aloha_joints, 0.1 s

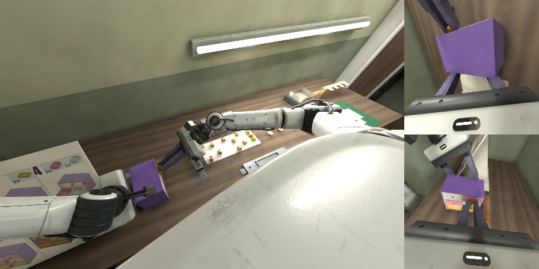R joints 45 55 -70 109 -73 38 122, 416 -51 86, 10 83 -54, 99 -12 0, 12. L joints 102 17 -131 127 -139 65 30, 416 70 56, 52 -7 -85, -85 12 -52, 70. Torso joints 387. Base. Camera 135 -43 552, 54 -36 -76, -55 -84 0
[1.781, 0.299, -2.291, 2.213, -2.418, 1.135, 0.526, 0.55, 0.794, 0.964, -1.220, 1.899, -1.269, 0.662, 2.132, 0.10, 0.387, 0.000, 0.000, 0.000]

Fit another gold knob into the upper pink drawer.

[1.780, 0.299, -2.291, 2.212, -2.417, 1.133, 0.525, 0.55, 0.799, 0.959, -1.224, 1.900, -1.280, 0.660, 2.147, 0.21, 0.387, 0.000, 0.000, 0.000]
